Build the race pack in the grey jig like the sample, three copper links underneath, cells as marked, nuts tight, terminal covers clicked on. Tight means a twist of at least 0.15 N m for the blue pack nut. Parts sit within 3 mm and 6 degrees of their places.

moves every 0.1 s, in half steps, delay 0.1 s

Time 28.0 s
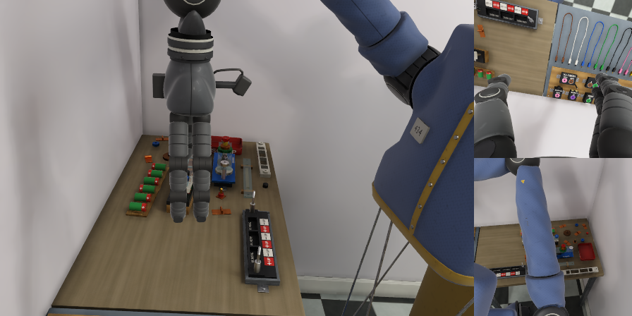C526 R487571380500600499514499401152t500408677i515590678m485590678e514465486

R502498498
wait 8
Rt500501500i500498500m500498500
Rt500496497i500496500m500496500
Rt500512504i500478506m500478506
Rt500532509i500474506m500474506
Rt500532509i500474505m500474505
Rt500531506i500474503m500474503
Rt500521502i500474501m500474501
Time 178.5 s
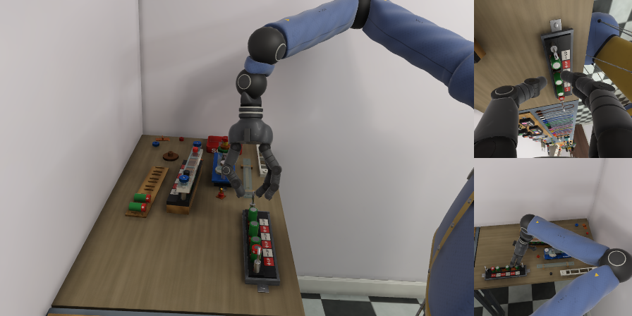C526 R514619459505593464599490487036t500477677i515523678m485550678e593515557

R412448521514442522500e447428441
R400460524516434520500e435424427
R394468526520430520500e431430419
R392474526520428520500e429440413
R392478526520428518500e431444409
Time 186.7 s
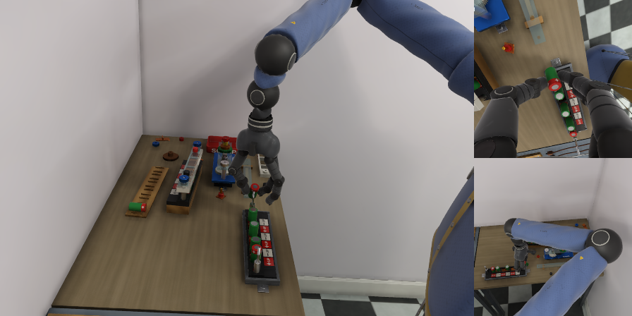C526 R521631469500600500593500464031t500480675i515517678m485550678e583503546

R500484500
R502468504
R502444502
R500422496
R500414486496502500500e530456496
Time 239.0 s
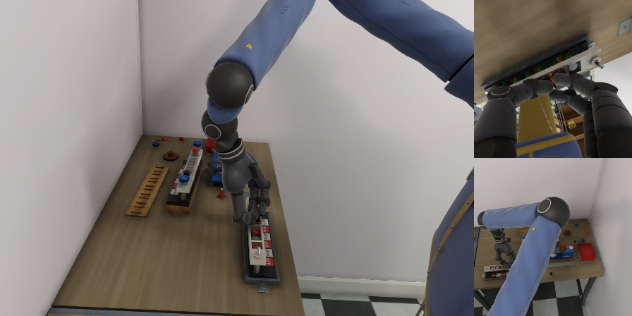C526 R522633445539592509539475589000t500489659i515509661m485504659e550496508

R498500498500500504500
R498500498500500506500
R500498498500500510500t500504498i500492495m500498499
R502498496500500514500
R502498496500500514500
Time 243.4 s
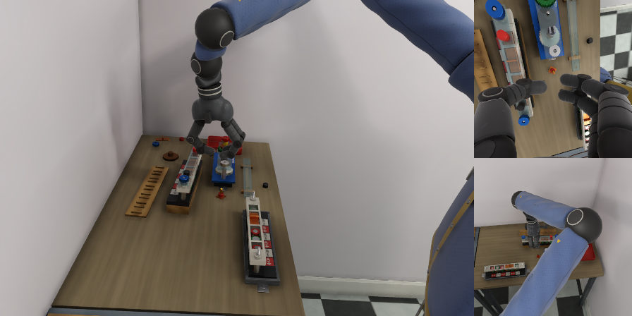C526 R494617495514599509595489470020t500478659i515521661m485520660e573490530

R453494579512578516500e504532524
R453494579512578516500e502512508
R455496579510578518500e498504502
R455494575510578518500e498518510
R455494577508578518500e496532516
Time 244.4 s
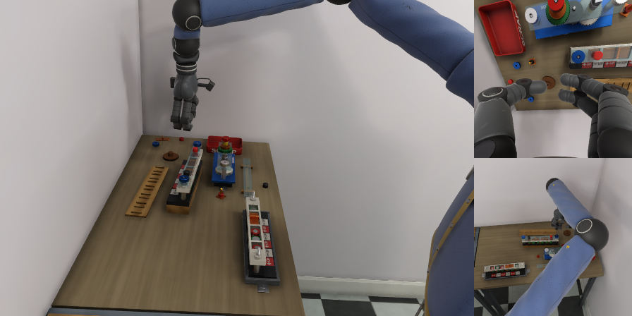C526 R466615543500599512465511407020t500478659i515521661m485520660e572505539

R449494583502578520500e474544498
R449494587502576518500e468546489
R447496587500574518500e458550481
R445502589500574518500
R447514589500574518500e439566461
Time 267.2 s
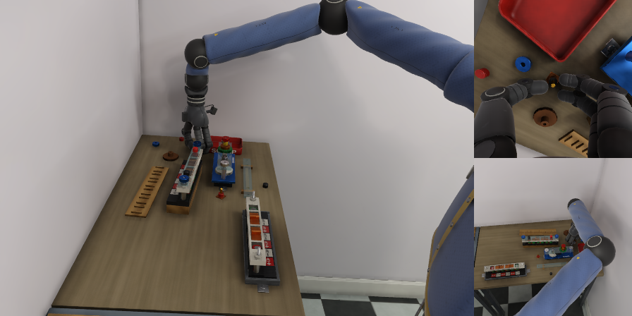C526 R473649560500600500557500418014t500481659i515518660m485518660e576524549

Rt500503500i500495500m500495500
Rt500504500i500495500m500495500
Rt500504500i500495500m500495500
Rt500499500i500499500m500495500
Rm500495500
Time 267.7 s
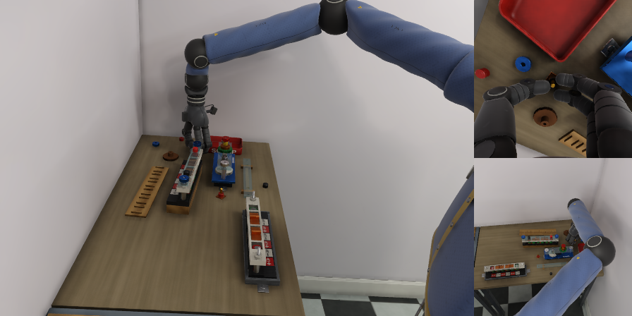C526 R473648560500600500557500418006t500484660i515514661m485510660e576524549

Rt500502498i500497498m500500499
Rt500505498i500496498m500500499
Rt500507497i500494497m500499498
hold
hold
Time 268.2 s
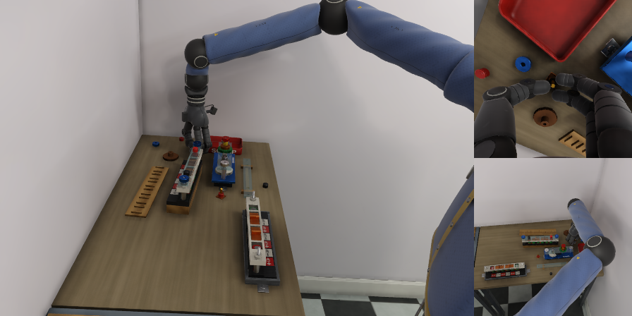C526 R473649560500600500557500418004t500484659i515514661m485508658e576524549

hold
R502488498
R502476498
R500454498
R500434494
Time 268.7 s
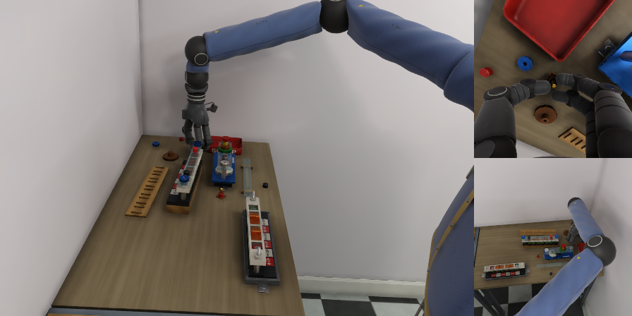C526 R474645560500600500557500418004t500485659i515514661m485508658e577522549

R506408486e508452490
R512392474e516442490
R521396454500498500500e522444494
R531416434500494498500e526450496
R541440415500484498500
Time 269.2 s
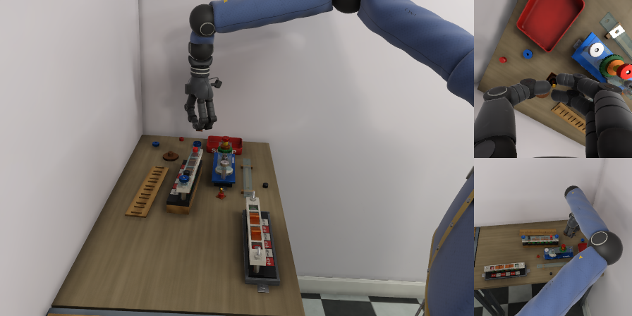C526 R478619550499600501558501419004t500485659i515514661m485508658e585505548

R548460397498472498500
R552474389498462498500
R554484387498456498500e518474498
R552488383498454498500e512474494
R554488383498452498500e508478494
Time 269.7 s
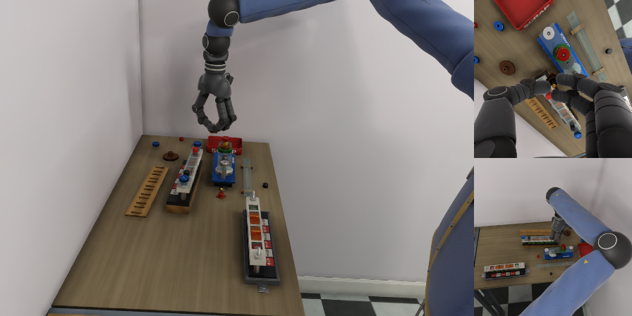C526 R490612524499600501580501441004t500485659i515514661m485508658e592497549

R554488385498448498500e506480492
R554490385498448498500e500480488
R554488383498448498500e496480486
R554488383498446498500e490480482
R554490383498446498500e486480480
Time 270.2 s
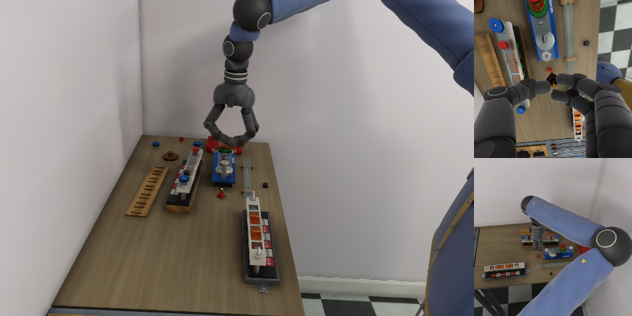C526 R506609490499600501600501490004t500485659i515514661m485508658e594487544

R552490383498448498500e480480476
R552502387498452498500e472488476
R548518395498456498500e466498475
R539540413498462498500e458514479
R531560430498466498500e452530485
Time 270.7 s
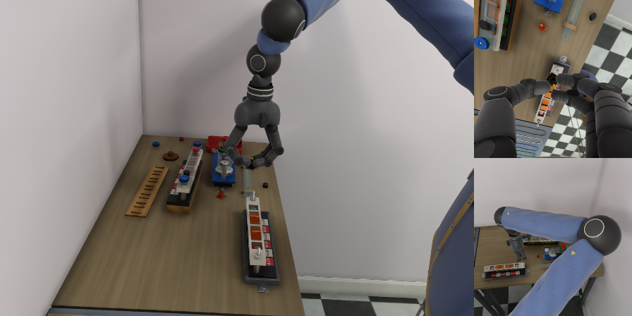C526 R519612462499600501594500533004t500485659i515514661m485508658e585484536

R521578454498472498500t500505497i500492495e452544495
R512582474498478500500e458552501
R506564488498486500500e472544506
R504538494498494500500
R502516496
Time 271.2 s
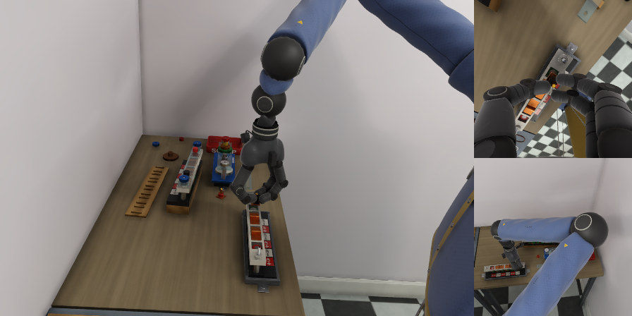C526 R522630455500600500587500549004t500485659i515514661m485508658e575492534

hold
hold
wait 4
R500498498
R498500500
R496504502502498500500
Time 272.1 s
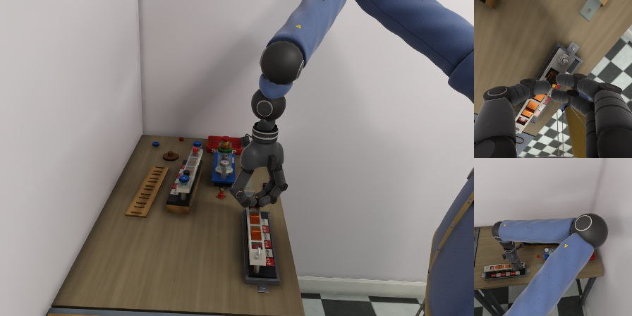C526 R522632455500600500587500549004t500485659i515514661m485508658e574495535

R496506502
R496506500
R498506498
R502508498
R502508498
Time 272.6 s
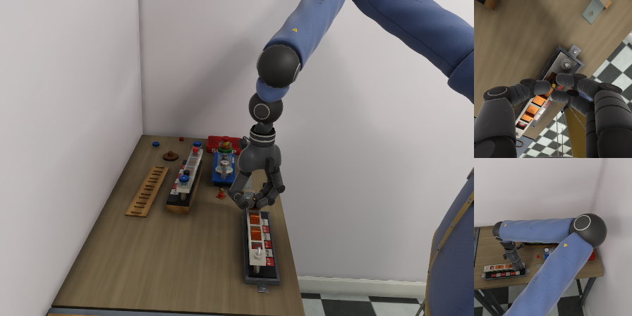C526 R521634456500600501587500550003t500485659i515514661m485508658e573496535

R502506498t500504498
hold
R500496498
R502496496
R502498496t500504498i500495498m500499500
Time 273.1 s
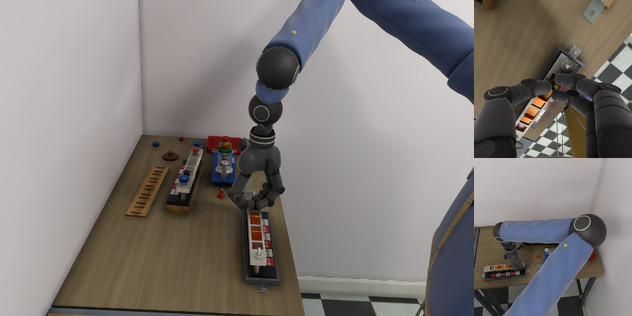C526 R521635456500600501587500550000t500486658i515511659m485508658e573497535

hold
Ri500498500
Rt500504499m500499500
hold
R502500496
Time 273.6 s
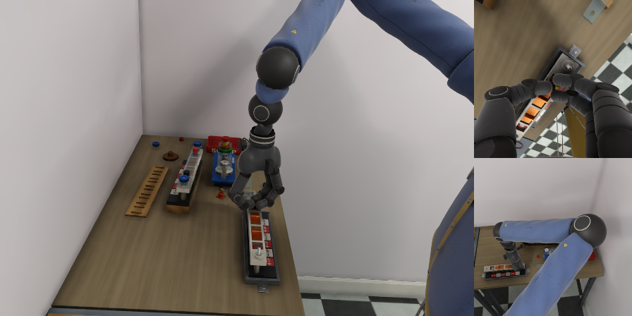C526 R521635456500600501587500550000t500487658i515509659m485506658e573496535

R500502496
R502502496
R504500494t500504498i500497499m500499500
R506500494
R508500496
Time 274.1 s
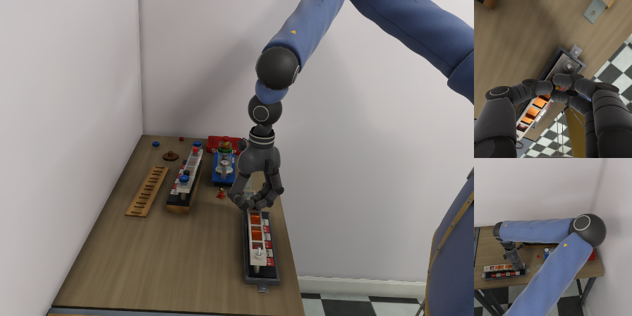C526 R521635456500600501587500550000t500488658i515509659m485506658e573497535

R508500500
hold
R504502500
R500502500
R500500498
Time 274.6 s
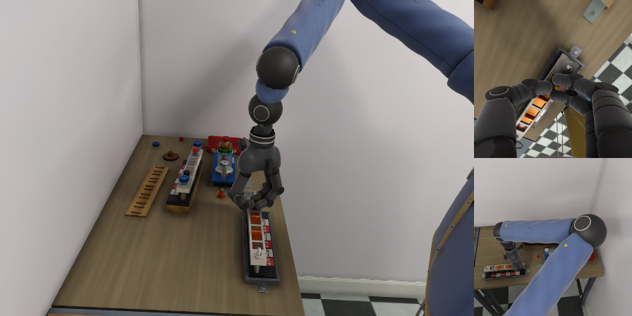C526 R521635456500600500586500550000t500488658i515508659m485505658e573497535

R500500494
R502500492
R504500492
R504500496
R504500498
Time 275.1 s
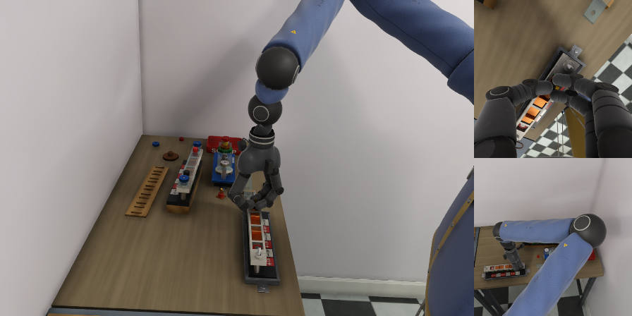C526 R521635456500600501587500550000t500488658i515508658m485505658e573497535

hold
R504500498
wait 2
R504502498
R506502498
R506502496
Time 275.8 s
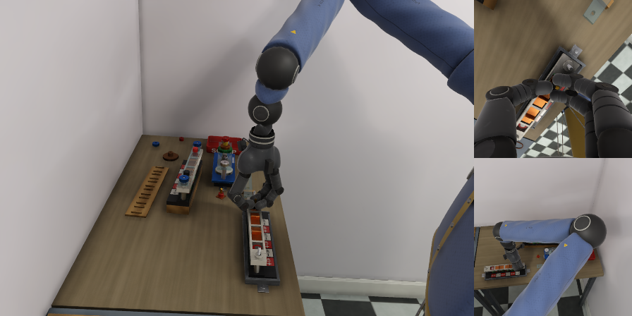C526 R521635456500600500587500550000t500488658i515508658m485505658e573497535

R500498498
R502498498
R502498498
hold
hold
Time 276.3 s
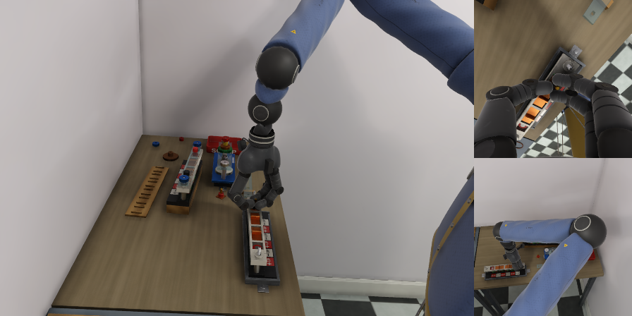C526 R521634456500600500587500550000t500488658i515508658m485505658e573497535

hold
R504494498
R504488498
R506488498500502500500i500497499m500499500
R508492498i500498500
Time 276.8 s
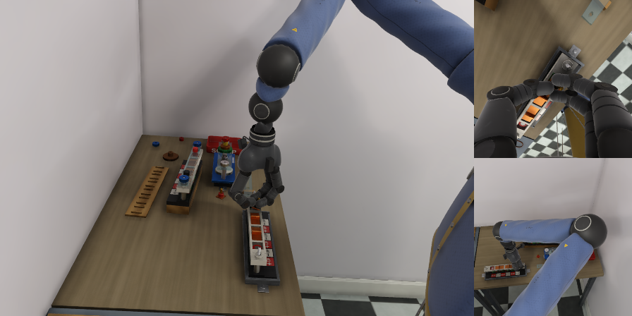C526 R521633456500600501587500550000t500490657i515507658m485505658e573496535

R506496498t500501500
Ri500500501m500500501
hold
hold
R502502498
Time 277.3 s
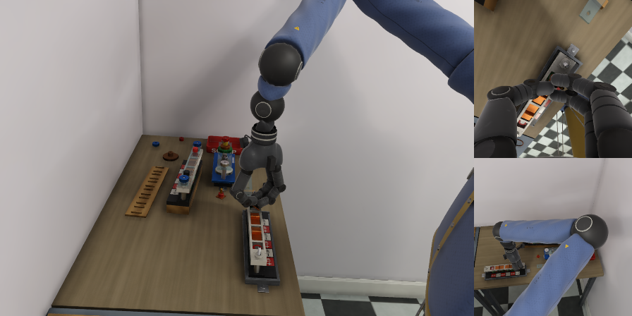C526 R522633456500600500587500549000t500490657i515506659m485505659e574496536

R502506498
R500498498
R504496496
hold
Rm500499500
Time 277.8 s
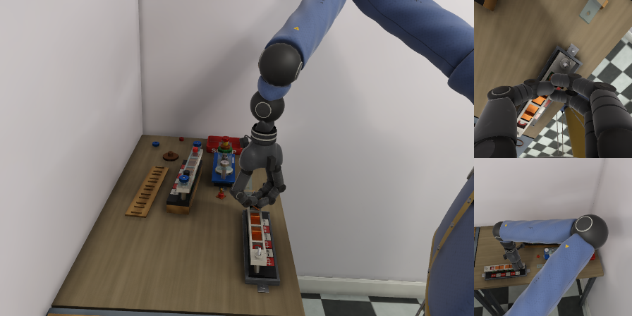C526 R522633456500600500587500549000t500491657i515506659m485505659e574496536

R500498498
hold
Ri500499500
hold
R500500496i500500501
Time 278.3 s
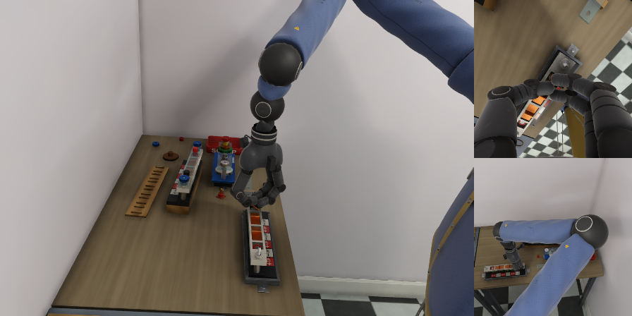C526 R522633456500600500587500549000t500491657i515505659m485505659e574496536

hold
R502500494t500501500
R504500494i500499500
R506500496
R506500498
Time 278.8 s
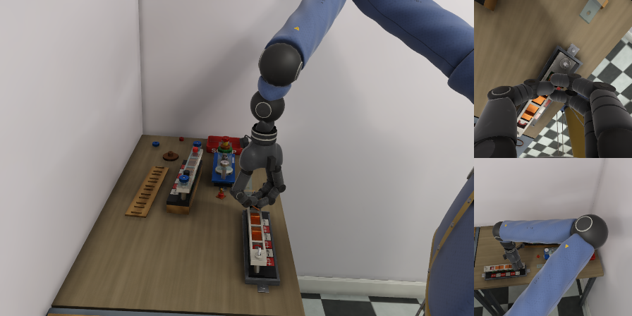C526 R522633456500600500587500549000t500491657i515505659m485505659e574496536

R504500500
R502502502
R498502500
R496500498
R498500494
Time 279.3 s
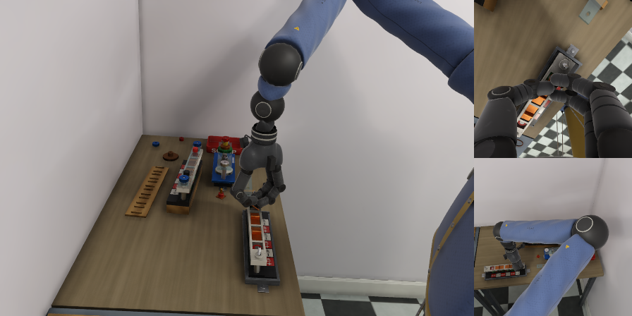C526 R522633457500600500587500549000t500491657i515505659m485505659e574496536

R500498492t500502500
R502498492t500501500
R504500494
R504500498
R504500500m500499500
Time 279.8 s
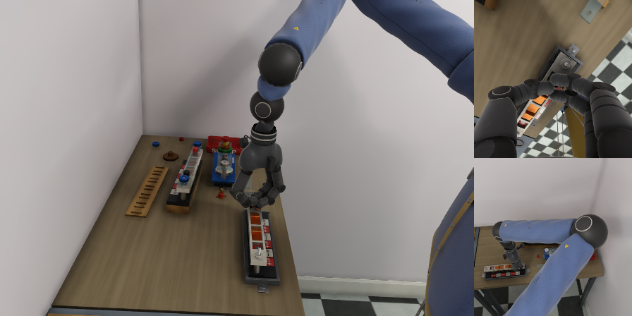C526 R522633456500600500587500549000t500491657i515505659m485505659e574496536

hold
hold
Rt500502499
R502504498
R502508498
R500498498
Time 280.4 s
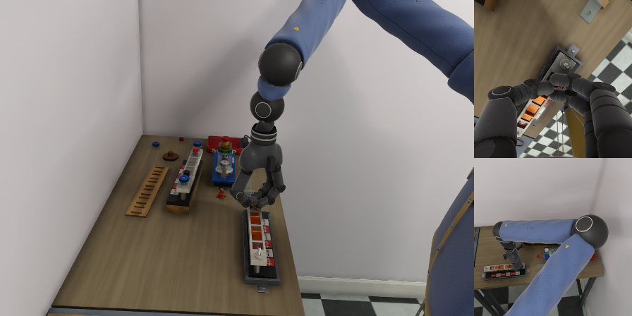C526 R522633456500600500587500549000t500491657i515505659m485505659e574497536

R504496496
hold
R502498498
hold
hold
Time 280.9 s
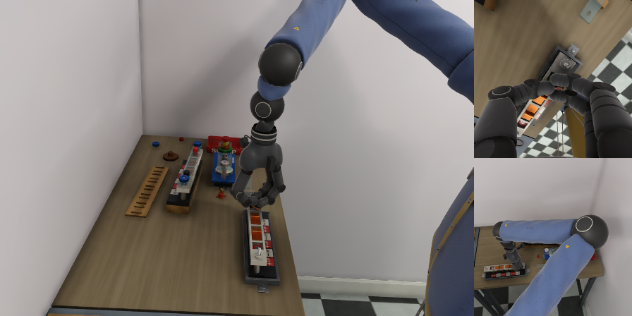C526 R522633456500600500587500549000t500491657i515505659m485505659e574496536

hold
Rt500499500i500502500m500502500
Rt500492502i500510501m500510501
Rt500485503i500516501m500516501
R502500496t500485501i500516501m500516500
Rt500488500i500514501m500511500
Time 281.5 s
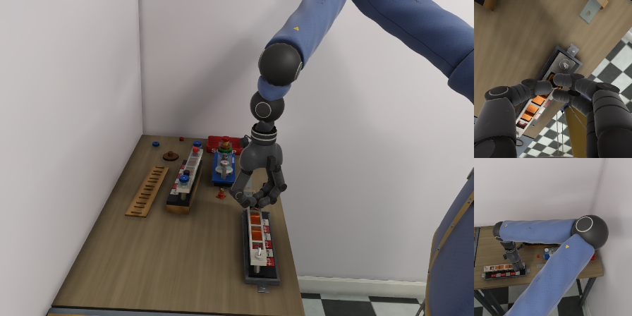C526 R522633456500600500587500549012t500481659i515516660m485516660e574497536

Rt500496499i500506500m500505500
Ri500502500
Rt500501500i500499500
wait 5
R502498498
hold
hold
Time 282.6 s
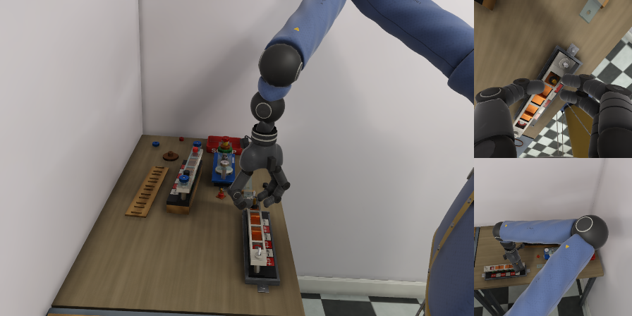C526 R522633456500600500587500549026t500475659i515524660m485523660e574497536

R502502496t500501500i500499500m500499500
R502506496t500502499
R502506498t500501500m500500501
R502502498m500500501
Rm500500499
Rm500500499
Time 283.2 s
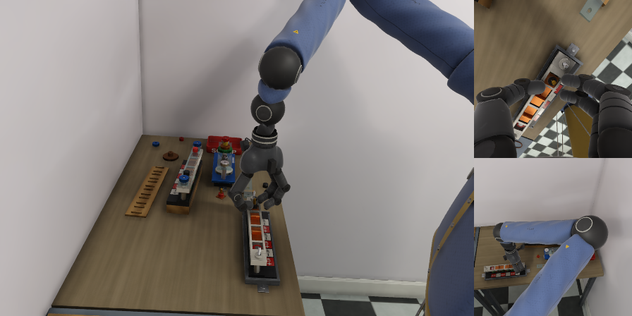C526 R523635456500600500587500549024t500476658i515523660m485523661e574498536

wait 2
Rt500505500i500495500m500495500
hold
Ri500495500
Rt500503500i500495500m500495500
Rt500503500i500495500m500495500
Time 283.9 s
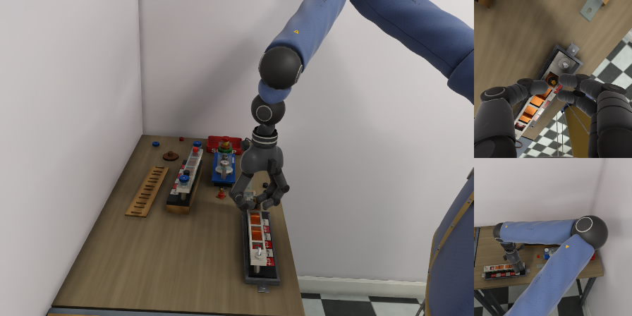C526 R522635456500600500587500549015t500480659i515518660m485518660e574498536

Rt500503500i500495500
Rt500504500i500495500m500495500
Rt500501500i500498500m500495500
Rt500499499i500500499
Rt500499499m500495500
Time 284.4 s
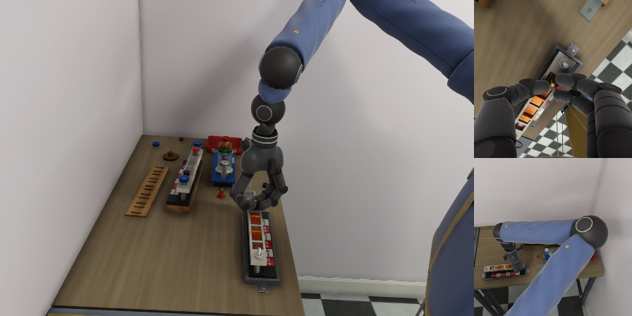C526 R522634456500600500587500549006t500483659i515513661m485510660e574498536

Rt500502499i500498499m500500499
Rt500504499i500496499m500500499
Rt500505498m500500499
Ri500495498
Rt500505498
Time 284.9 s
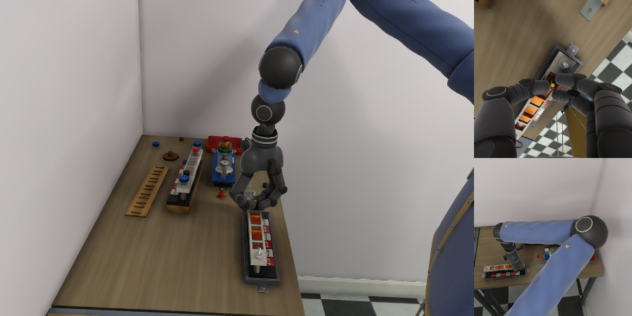C526 R522634456500600500587500549005t500483659i515513661m485509659e574498536

hold
Rm500499500
R502500498i500494497
R502500502
hold
R502502498
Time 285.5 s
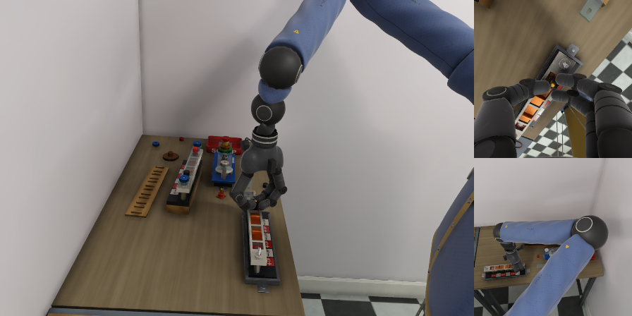C526 R522634456500600500587500549005t500484659i515514661m485508659e574498536

R502504496
hold
hold
hold
R502498498
hold
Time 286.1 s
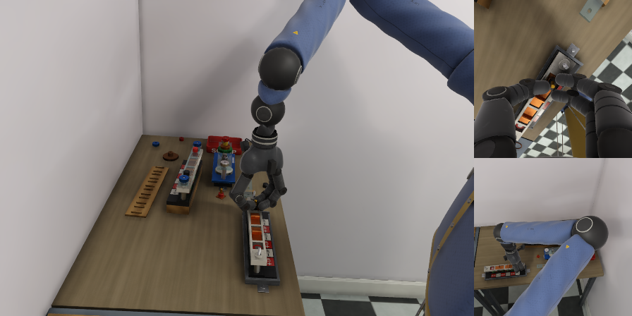C526 R522635456500600500587500549004t500484659i515513660m485508659e574498536

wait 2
Rt500503499i500497499
Rt500501500i500499500
Rt500499500i500501500m500501500
Rt500497500i500503500m500503500
Rt500496500i500505500m500505500
Rt500494500i500507500m500510501
Ri500506500m500511501
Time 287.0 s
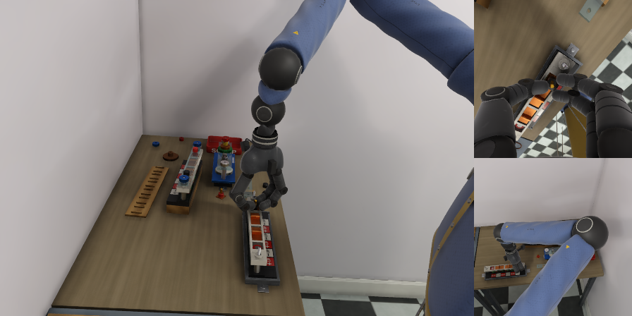C526 R523635457500600500587500549011t500480659i515517661m485511659e574498537

hold
Rt500499499
hold
hold
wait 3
R500482496t500498500i500502499m500503500
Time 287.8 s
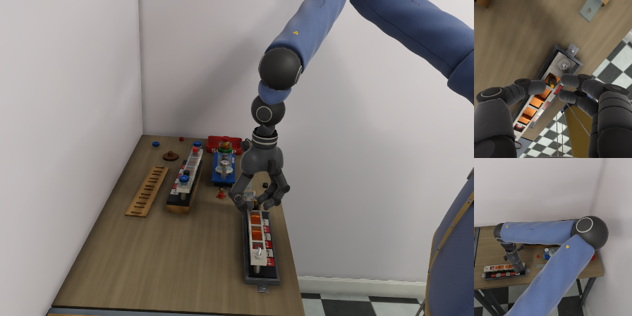C526 R523635457500600500587500549022t500477658i515521661m485521660e574498537

R500466498500502502500
R498450502500506504500m500502500
R496442506502512506500i500501500
R486448518506518508500
R473464534506522510500e524478504
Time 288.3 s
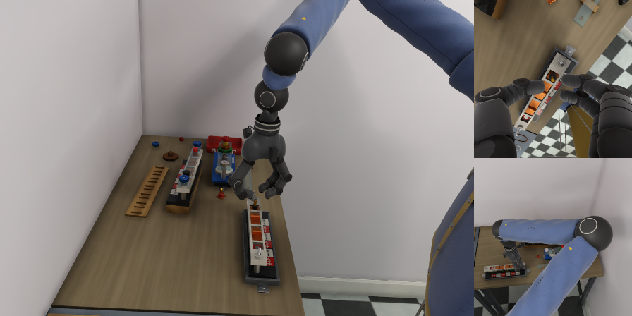C526 R521624458496600501590503543026t500475658i515523660m485524660e580491537

R461484549506528512500
R453502563506530514500
R445520575506522512500
R441530581504514510500e510532524
R449540571
